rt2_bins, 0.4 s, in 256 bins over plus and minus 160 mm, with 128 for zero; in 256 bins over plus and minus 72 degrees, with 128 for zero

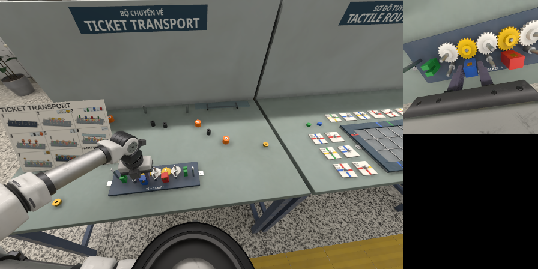R 604 192 867, 0 0 -100, 0 -100 0, 32. Base. Camera 250 -10 1470, 69 -9 -72, -12 -99 0

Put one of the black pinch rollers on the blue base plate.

0 128 128 132 128 128 128 163 128 128 128
